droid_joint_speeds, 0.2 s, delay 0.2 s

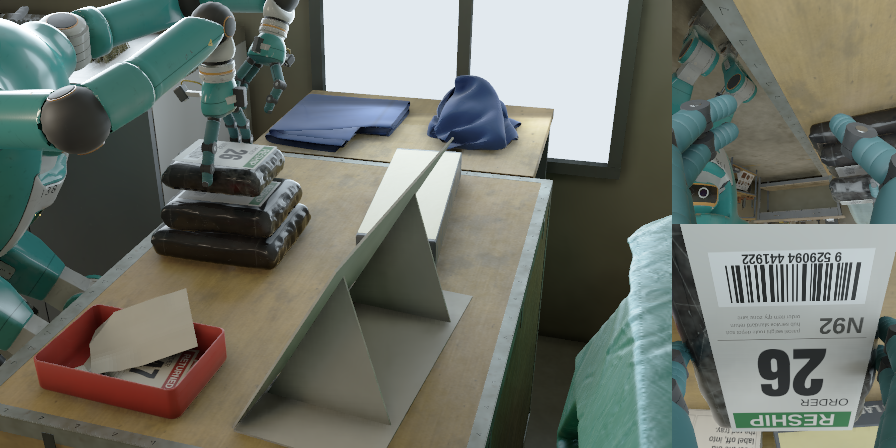R joints 122 69 -63 103 102 -102 -12, 516 -175 158, 1 0 -100, 24 97 0, 126, tips 0 -79 143, 12 74 146, -12 74 146. L joints 113 76 -65 91 -54 90 7, 513 178 140, -26 -44 -86, 80 -60 7, 69, tips 0 44 145, 12 -42 147, -12 -43 146. Torso joints 281. Base. Camera 794 -1515 713, -6 89 -45, 100 5 -3

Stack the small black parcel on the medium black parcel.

[-0.10, -0.05, -0.04, -0.03, -0.09, 0.09, -0.05, 0.04, 0.000, 0.000, 0.000, 0.000, 0.000, 0.000, 0.000, 0.000, 0.000, -0.04, -0.02, -0.01, -0.01, -0.01, -0.02, -0.02, 0.45, 0.000, 0.000, 0.000, 0.000, 0.000, 0.000, 0.000, 0.000, 0.000, 0.015, 0.000, 0.000, 0.00]
